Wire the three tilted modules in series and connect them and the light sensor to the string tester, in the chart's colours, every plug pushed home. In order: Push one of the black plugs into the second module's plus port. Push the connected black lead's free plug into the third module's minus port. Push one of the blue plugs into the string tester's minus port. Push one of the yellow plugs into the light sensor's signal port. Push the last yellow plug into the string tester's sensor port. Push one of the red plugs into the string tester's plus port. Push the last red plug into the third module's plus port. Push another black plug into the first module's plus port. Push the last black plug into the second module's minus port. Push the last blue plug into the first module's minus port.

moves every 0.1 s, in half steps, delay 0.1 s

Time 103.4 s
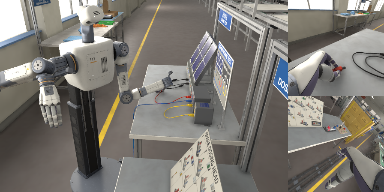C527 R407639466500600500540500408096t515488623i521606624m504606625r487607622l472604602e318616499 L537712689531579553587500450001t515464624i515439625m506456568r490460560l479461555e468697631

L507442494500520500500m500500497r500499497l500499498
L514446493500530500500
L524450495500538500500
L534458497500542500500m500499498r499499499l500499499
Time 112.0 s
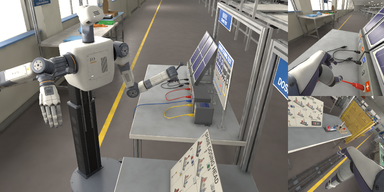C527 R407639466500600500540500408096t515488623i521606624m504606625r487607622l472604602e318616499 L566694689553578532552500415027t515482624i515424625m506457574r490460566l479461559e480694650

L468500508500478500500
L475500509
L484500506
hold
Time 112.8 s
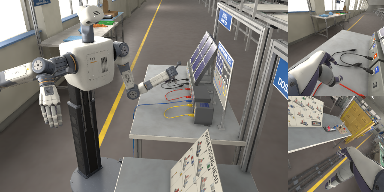C527 R407639466500600500540500408096t515488623i521606624m504606625r487607622l472604602e318616499 L559694691547579540565500424027t515482624i515424625m506457574r490460566l479461559e480695645

B484522500
B476533500
B470543499
B466549499
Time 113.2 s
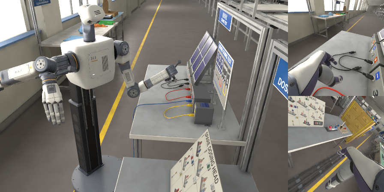C527 R408639475500600501540501408096t515488623i521606624m504606625r487607622l472604602e319616509 L560694701547578540565500424027t515482624i515424625m506457574r490460566l479461559e481695655

B464551500
B465549500
B468544499
B474537499
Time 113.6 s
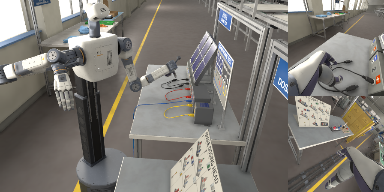C527 R411638503500600500540500408096t515488623i521606624m504606625r487607622l472604602e322616535 L563694728547579540565500424027t515482624i515424625m506457574r490460566l479461559e484695681

B481527500
B488516500
hold
hold
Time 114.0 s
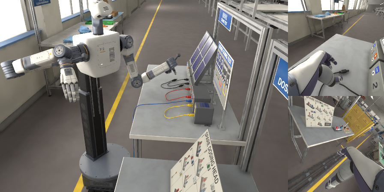C527 R412638519500600500540500408096t515488623i521606624m504606625r487607622l472604602e323616551 L565695743547579539564500423027t515482624i515424625m506457574r490460566l479461559e485695696

hold
hold
hold
hold
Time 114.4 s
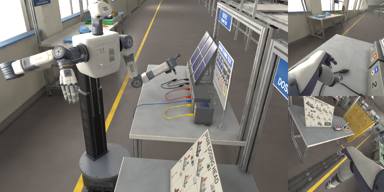C527 R412639517500600500540500408096t515488623i521606624m504606625r487607622l472604602e323616551 L565694741547579540564500423027t515482624i515424625m506457574r490460566l479461559e485695696

hold
hold
L501508503
L501518507
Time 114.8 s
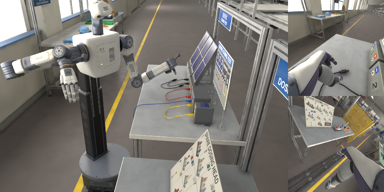C527 R412639518500600500540500408096t515488623i521606624m504606625r487607622l472604602e323616551 L565694742547579540564500423027t515482624i515424625m506457574r490460566l479461559e485695696

L501528513500508500500
L502532516500514500500
L501534518500520500500
L502534516500520500500
